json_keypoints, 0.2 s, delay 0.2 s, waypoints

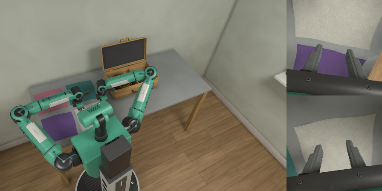R 411 -210 919, 1 0 -100, -99 13 -1, 46. L 441 -32 920, 0 -1 -100, -99 13 0, 46. Base. Camera -577 311 2293, 48 -46 -75, -60 -79 11
{"right": {"points": [410.2, -211.0, 1039.0, 443.7, -214.7, 919.3, 378.7, -206.1, 918.8]}, "left": {"points": [441.2, -30.4, 1039.8, 408.2, -27.3, 919.9, 473.5, -35.8, 919.8]}, "base": [0.0, 0.0, 0.000]}

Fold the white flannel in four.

{"right": {"points": [409.3, -211.9, 1025.6, 442.6, -215.6, 905.8, 377.5, -207.6, 905.4]}, "left": {"points": [440.5, -29.1, 1025.7, 407.5, -26.0, 905.8, 472.8, -34.5, 905.7]}, "base": [0.0, 0.1, 0.001]}
